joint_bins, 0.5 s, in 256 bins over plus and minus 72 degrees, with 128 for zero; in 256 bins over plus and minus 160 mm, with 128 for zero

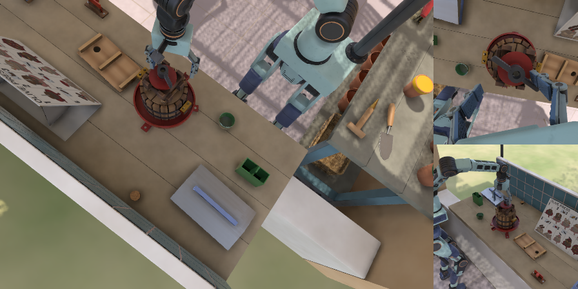R joints 73 44 64 90 140 -72 -34, 482 -270 276, 1 1 -100, 53 -85 0, 112. Torso joints 394. Base. Camera 793 37 1019, -29 -6 -96, -66 73 16

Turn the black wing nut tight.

132 117 134 148 134 137 140 207 128 128 128 128
